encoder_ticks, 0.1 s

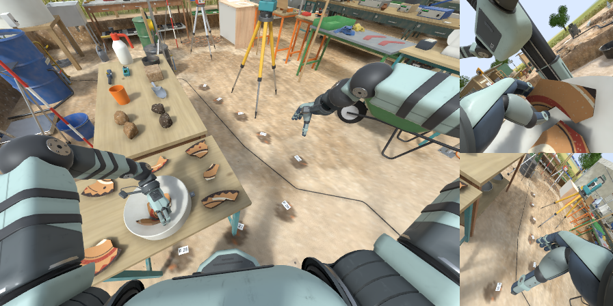R joints 144 50 39 98 53 -10 -41, 546 -319 1093, -8 8 -99, 100 -4 -8, 81, tips 13 -10 103, 18 89 104, 3 90 105, -11 90 102. L joints 108 26 10 92 -3 -76 -142, 312 224 880, -47 -10 -88, 64 64 -42, 22, tips 12 -22 104, 20 -58 105, 5 -55 105, -9 -36 48. Torso joints 766. Base. Head -6 52. Camera 130 -8 1492, 61 -6 -79, -10 -99 0
3681,2618,2497,3163,2649,1933,1584,81,13,-10,103,18,89,104,3,90,105,-11,90,102,3282,2339,2158,3100,2010,1180,436,22,12,-22,104,20,-58,105,5,-55,105,-9,-36,48,766,0,0,2048,1981,2639

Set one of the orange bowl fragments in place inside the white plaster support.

3681,2618,2497,3163,2649,1933,1584,81,13,-10,103,18,89,104,3,90,105,-11,90,102,3282,2339,2158,3100,2009,1179,436,16,13,-27,103,20,-56,104,5,-54,104,-9,-36,48,766,0,0,2048,1982,2637
